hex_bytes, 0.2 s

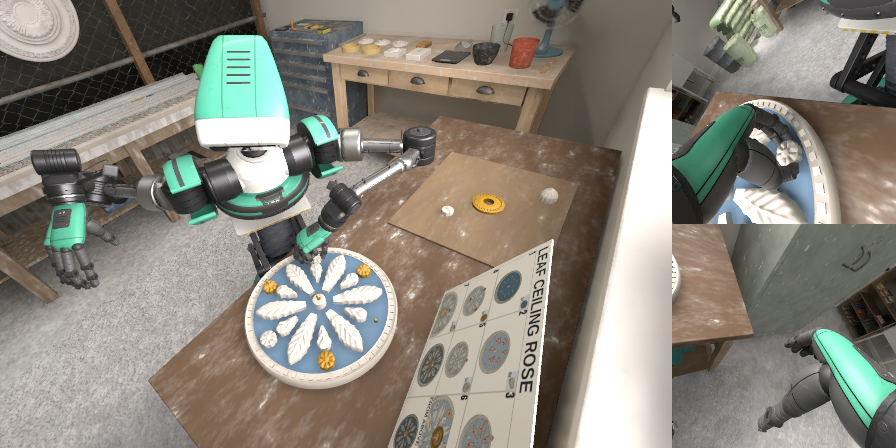R -566 466 437, 1 100 2, 10 2 -99, 96, tips 15 -12 123, 21 106 124, 4 107 126, -12 107 121, -28 104 102. L -128 648 568, 0 100 0, 99 0 17, 29, tips 15 -24 124, 24 -67 126, 6 -68 126, -10 -43 56, -22 -42 51. Base. Camera 1486, -7 68 73, 99 10 0

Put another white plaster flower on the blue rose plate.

800800800800800800000800800800800800800800800800800800800800800800800800800800800800C5B7F48D383981179381A7FA7A981C800800800800800800800800800
